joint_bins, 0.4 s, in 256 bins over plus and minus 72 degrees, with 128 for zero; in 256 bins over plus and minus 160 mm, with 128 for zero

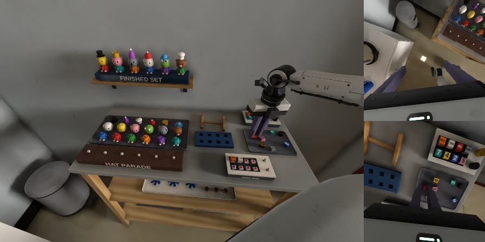R joints 79 85 -91 94 -92 79 -146, 388 -526 39, 0 0 -100, -43 -90 0, 17. L joints 128 42 -114 76 -64 100 -150, 508 302 311, 0 0 -100, 0 -100 0, 128. Torso joints 321. Base. Head -29 42. Camera 143 -40 517, 65 -36 -67, -48 -88 0

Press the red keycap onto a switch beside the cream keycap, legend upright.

128 135 133 148 127 134 195 1 128 128 128 128 128 128 128 255 128 128 128 128 128 128
